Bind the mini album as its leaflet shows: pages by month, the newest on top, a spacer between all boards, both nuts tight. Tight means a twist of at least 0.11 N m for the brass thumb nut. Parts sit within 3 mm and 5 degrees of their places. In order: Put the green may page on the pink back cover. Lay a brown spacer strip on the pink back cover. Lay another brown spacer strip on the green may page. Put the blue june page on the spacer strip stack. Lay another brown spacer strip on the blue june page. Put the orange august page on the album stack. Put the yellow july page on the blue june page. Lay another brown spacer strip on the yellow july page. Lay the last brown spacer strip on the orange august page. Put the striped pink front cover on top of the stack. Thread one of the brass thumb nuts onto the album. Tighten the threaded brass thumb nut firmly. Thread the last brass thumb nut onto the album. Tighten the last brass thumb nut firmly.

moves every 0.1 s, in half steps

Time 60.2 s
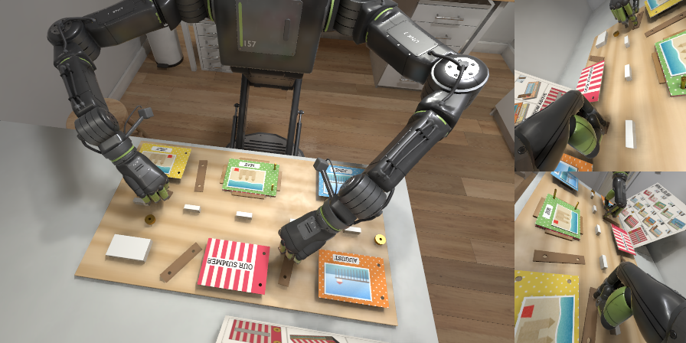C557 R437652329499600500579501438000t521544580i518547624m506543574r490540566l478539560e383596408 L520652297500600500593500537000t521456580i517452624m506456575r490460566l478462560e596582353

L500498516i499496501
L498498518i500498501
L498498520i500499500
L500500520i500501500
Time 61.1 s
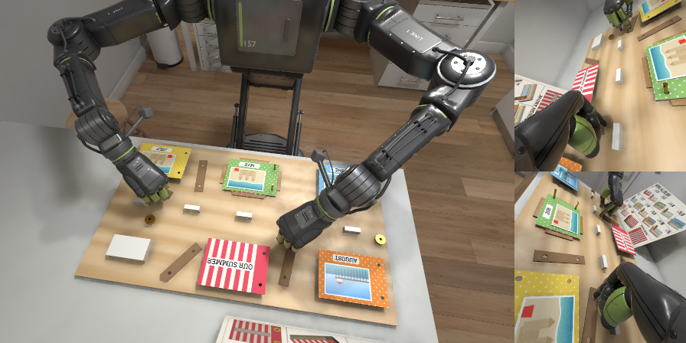C557 R437652329499600500579501438000t521544580i518547624m506543574r490540566l478539560e383596408 L519652302500600500593500537000t521456580i517452624m506456575r490460566l478462560e599581355

L500480502
L502464502
L502452502500502500500
L500446500500516500500
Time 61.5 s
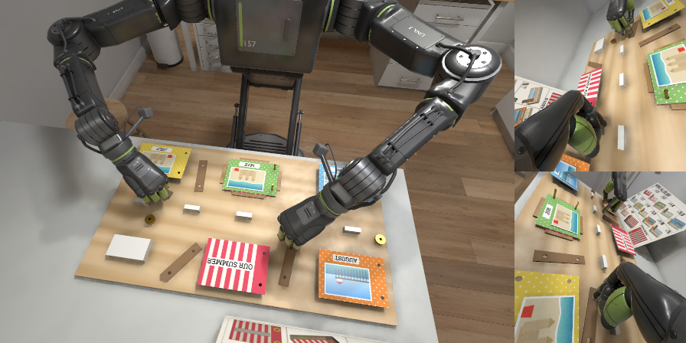C557 R437652329499600500579501438000t521544580i518547624m506543574r490540566l478539560e383596408 L519645302500600499593500536000t521456580i517452624m506456575r490460566l478462560e600578355

L500446496500532500500
L499460488502544500500e468510483
L496476484502554500500e451518477
L496498482500556500500e441526476
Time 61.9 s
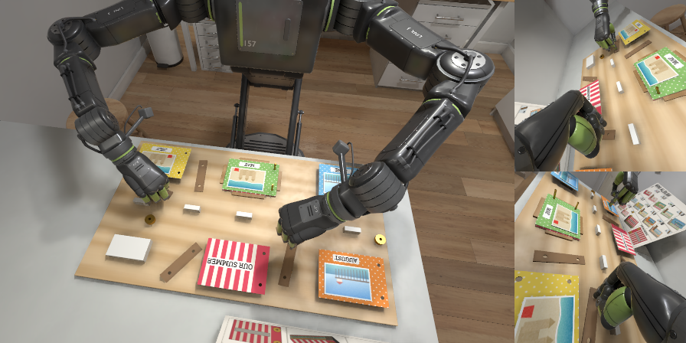C557 R437652329499600500579501438000t521544580i518547624m506543574r490540566l478539560e383596408 L519637300500600500600500505000t521456580i517452624m506456575r490460566l478462560e594580352

L498512484498554500500e433528477
L499520490500544500500e435526479
L500522496500530500500
L500514502498516500500
